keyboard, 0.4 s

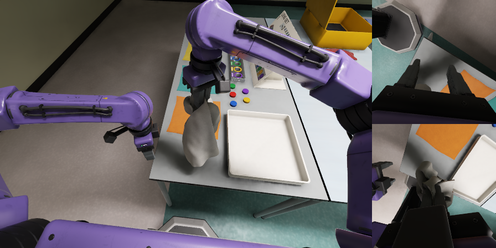R 43 356 333, 0 100 0, 86 0 51, 9. L -128 517 267, 0 100 0, -24 0 97, 61. Base. Head 6 54. Camera 683, 0 81 58, 100 0 0

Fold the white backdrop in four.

R> d4 r47 s7 e2 x4
